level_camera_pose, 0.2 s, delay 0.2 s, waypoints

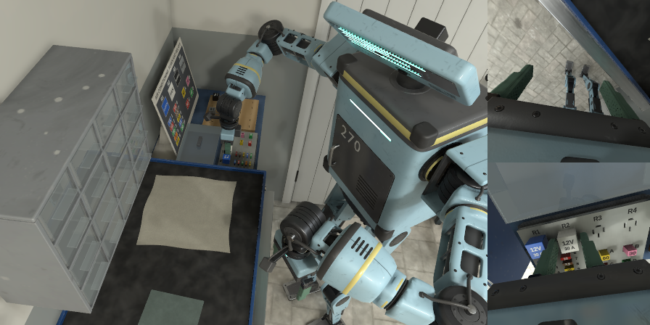R -9 1056 1063, 1 100 0, 11 0 99, 37. L 149 847 434, 0 100 0, -41 0 91, 110. Base. Camera 1098, 3 73 68, 100 -5 0
R498764516501600500511500599037 L537712359500600500459500591110 B500500500

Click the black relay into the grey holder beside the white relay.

R496758526500600500510500599040
